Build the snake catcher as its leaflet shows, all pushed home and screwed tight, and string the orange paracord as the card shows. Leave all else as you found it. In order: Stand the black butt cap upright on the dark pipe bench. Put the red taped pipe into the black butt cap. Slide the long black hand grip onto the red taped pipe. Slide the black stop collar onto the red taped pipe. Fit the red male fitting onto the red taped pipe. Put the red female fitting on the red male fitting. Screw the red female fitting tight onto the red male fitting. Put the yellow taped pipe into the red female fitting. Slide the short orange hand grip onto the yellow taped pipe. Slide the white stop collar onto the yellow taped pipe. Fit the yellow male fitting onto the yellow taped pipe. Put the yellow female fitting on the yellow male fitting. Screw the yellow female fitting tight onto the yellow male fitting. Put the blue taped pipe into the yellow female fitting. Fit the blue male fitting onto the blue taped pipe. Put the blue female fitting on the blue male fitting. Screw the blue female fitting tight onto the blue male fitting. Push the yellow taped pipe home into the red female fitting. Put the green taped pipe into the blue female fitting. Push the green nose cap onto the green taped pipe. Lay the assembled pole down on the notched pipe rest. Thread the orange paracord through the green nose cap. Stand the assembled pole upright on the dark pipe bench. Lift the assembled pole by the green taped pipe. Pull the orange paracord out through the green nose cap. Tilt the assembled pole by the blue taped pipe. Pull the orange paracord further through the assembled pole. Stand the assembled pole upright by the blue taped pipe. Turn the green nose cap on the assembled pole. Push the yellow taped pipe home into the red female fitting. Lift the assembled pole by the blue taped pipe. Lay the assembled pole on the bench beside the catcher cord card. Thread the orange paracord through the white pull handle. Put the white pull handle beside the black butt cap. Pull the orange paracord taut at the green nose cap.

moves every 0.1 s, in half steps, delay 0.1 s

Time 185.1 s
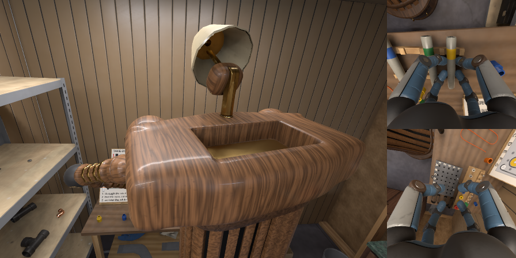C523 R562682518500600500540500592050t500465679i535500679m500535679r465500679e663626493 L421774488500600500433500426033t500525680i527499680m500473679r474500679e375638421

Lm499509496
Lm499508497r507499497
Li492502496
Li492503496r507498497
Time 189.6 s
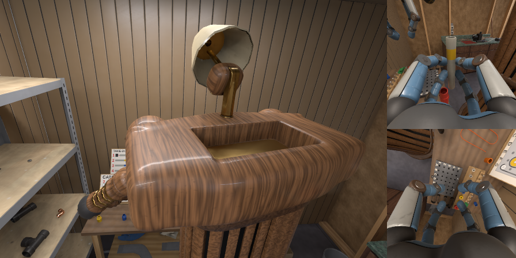C523 R562682518500600500540500592050t500465679i535500679m500535679r465500679e663626493 L516699478598500481487429431031t500525679i526500679m500474678r475500678e392669408

L500500504501500502500
L501502506
L499502507501500502500
L499502507
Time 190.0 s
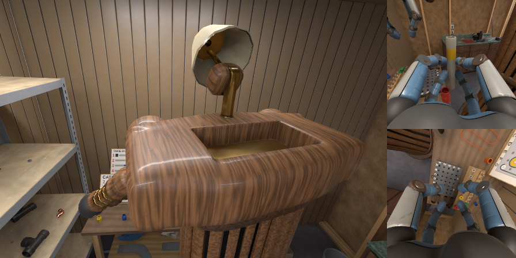C523 R562682518500600500540500592050t500465679i535500679m500535679r465500679e663626493 L516699480598501481487429430031t500525679i526500679m500474678r475500678e392669409

L499502507501500502500e501494517
L501502506e501492517
R498498496 L500502509501500502500e502496514
L500502509
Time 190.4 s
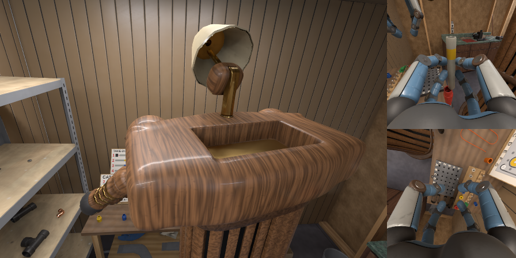C523 R562682518500600500540500592050t500465679i535500679m500535679r465500679e663626493 L517700482598502481488429430031t500525679i526500679m500474678r475500678e392668412

L499502507501500502500
L500502504
L498506501
L499510498
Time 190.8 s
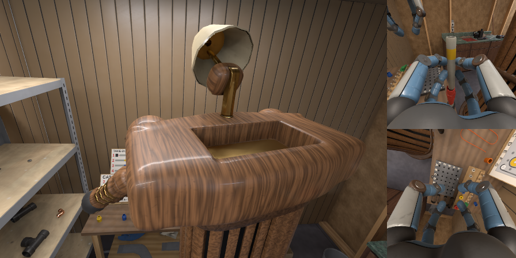C523 R562682518500600500540500592050t500465679i535500679m500535679r465500679e662626493 L517701484598503481489430430031t500525679i526500679m500474678r475500678e393668414

L498510496
L500510496i492505496r507495497
L499512498
L499514498
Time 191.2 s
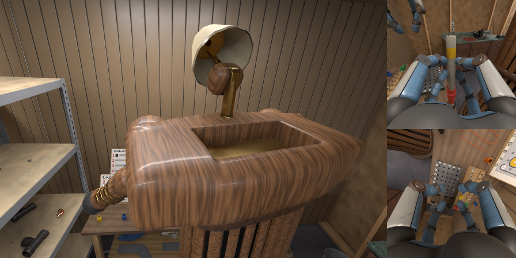C523 R562682518500600500540500592050t500465679i535500679m500535679r465500679e663626493 L517704484598503481489430430031t500525679i526500679m500475678r475500678e394669414

L499510498
L498510496
L498506496
L498502496
